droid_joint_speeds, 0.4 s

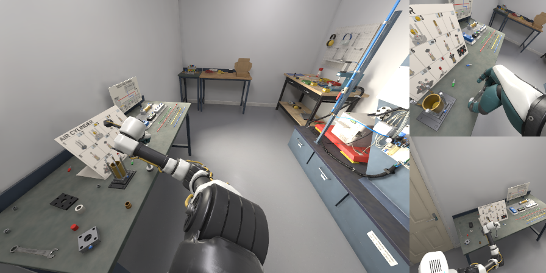R joints 23 43 102 12 -96 80, 499 -523 1055, 33 9 -94, 25 -97 0, 36, tips 15 11 124, 15 82 125, 7 43 74, -10 40 66, -21 39 60. Torso joints 391. Base. Head -74 35. Camera 22 -90 1510, 21 -79 -58, -96 -27 1

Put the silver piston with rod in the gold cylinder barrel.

[-0.01, 0.22, -0.01, 0.20, -0.11, -0.22, 0.62, 0.000, 0.000, 0.000, 0.000, 0.000, 0.000, 0.000, 0.000, 0.000, 0.000, 0.000, 0.000, 0.000, 0.000, 0.000, 0.000, 0.000, 0.000, 0.000, 0.00, 0.00]
